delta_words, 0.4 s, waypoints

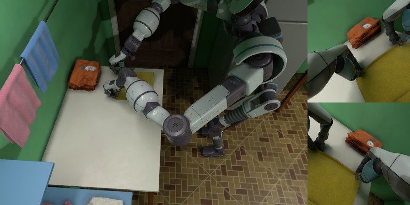R -233 1160 1102, -1 100 -5, -100 -1 -7, 0, tips 19 46 154, 26 64 155, 6 64 154. L -239 1161 908, 1 100 6, 98 0 -20, 0, tips 19 -46 154, 26 -64 155, 6 -63 153. Base. Camera 1963, 1 81 59, 100 -1 0

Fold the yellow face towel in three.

R right 2 up 4 away 2 tipleft 1t506531488i503480491m501491495 L right 1 up 3 near 2 tipaway 0t505469487i503522491m500506497 B500500500
